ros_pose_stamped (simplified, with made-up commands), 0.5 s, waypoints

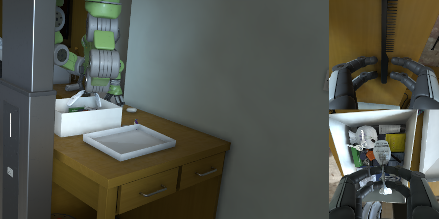R 240 85 172, 3 5 -100, -8 -100 -6, 1, tips 18 -10 131, 18 7 132, -18 9 132, -18 -9 132. L 582 306 -2, 0 0 -100, -16 99 0, 26, tips 18 21 130, 18 -21 131, -18 -21 131, -18 21 131. Base. Camera -852 -1431 603, 71 66 -25, 70 -71 11
right_pose: {position: {x: 0.2399, y: 0.0846, z: 0.1717}, orientation: {x: -0.999, y: 0.039, z: -0.016, w: 0.028}}
right_gripper: {position: 0.0012}
right_thumb: {thumb_x: 0.0185, thumb_y: -0.0103, thumb_z: 0.1312}
right_index: {index_x: 0.0184, index_y: 0.0069, index_z: 0.1316}
right_middle: {middle_x: -0.0184, middle_y: 0.0088, middle_z: 0.1319}
right_ring: {ring_x: -0.0184, ring_y: -0.0086, ring_z: 0.1320}
left_pose: {position: {x: 0.5817, y: 0.3060, z: -0.0025}, orientation: {x: -0.079, y: 0.997, z: 0.001, w: 0.002}}
left_gripper: {position: 0.0258}
left_thumb: {thumb_x: 0.0184, thumb_y: 0.0210, thumb_z: 0.1301}
left_index: {index_x: 0.0184, index_y: -0.0208, index_z: 0.1305}
left_middle: {middle_x: -0.0184, middle_y: -0.0207, middle_z: 0.1306}
left_ring: {ring_x: -0.0184, ring_y: 0.0210, ring_z: 0.1306}
base: {forward: 0.0000, left: 0.0000, turn_left: 0.000}

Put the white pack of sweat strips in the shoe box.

right_pose: {position: {x: 0.2384, y: 0.0848, z: 0.0807}, orientation: {x: -0.999, y: 0.039, z: 0.002, w: -0.002}}
right_gripper: {position: 0.0000}
right_thumb: {thumb_x: 0.0184, thumb_y: -0.0052, thumb_z: 0.1284}
right_index: {index_x: 0.0184, index_y: -0.0011, index_z: 0.1268}
right_middle: {middle_x: -0.0184, middle_y: -0.0002, middle_z: 0.1271}
right_ring: {ring_x: -0.0184, ring_y: -0.0004, ring_z: 0.1276}
left_pose: {position: {x: 0.5812, y: 0.3062, z: -0.0043}, orientation: {x: -0.076, y: 0.997, z: 0.003, w: 0.001}}
left_gripper: {position: 0.0273}
left_thumb: {thumb_x: 0.0184, thumb_y: 0.0219, thumb_z: 0.1299}
left_index: {index_x: 0.0184, index_y: -0.0227, index_z: 0.1323}
left_middle: {middle_x: -0.0184, middle_y: -0.0217, middle_z: 0.1315}
left_ring: {ring_x: -0.0184, ring_y: 0.0213, ring_z: 0.1308}
base: {forward: -0.0004, left: -0.0002, turn_left: 0.000}
